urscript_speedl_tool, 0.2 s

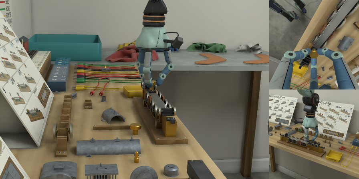R 53 220 1031, 1 100 0, -98 1 -20, 19, tips 0 -18 146, 15 9 146, -16 8 146. Base. Camera 304, 1 23 97, 100 -3 0

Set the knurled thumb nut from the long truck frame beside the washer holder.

speedl(in_tool([0.000, 0.000, 0.000, 0.00, -0.01, -2.08]), a=5)
rq_move(247)
set_thumb([0.000, 0.000, 0.000])
set_index([0.000, 0.000, 0.000])
set_middle([0.000, 0.000, 0.000])
set_base([0.000, 0.000, 0.00])
